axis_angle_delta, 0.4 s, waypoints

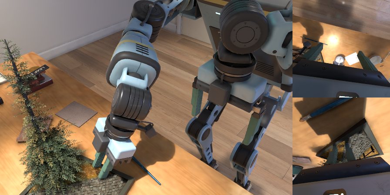R 725 -39 30, 36 -20 -91, 25 96 -12, 26. L 558 171 202, 0 0 -100, 0 100 0, 110. Camera 953 338 577, -57 -55 -61, -69 73 -1

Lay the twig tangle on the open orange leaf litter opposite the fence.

right position: -0.5 0.2 1.8; rotation: 0.51 0.58 -0.63 0.1
